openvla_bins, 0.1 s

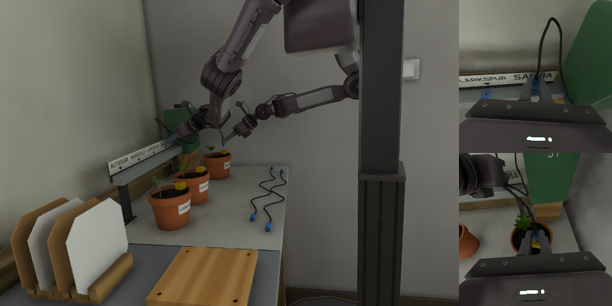R -20 -54 1242, -77 56 30, 22 -22 95, 14. L -240 -56 1191, -78 44 45, 39 -22 89, 14. Base. Camera 1165, -8 -97 -21

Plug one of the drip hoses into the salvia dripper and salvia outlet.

128 130 129 128 128 128 0 129 131 129 128 128 128 0 128 128 128
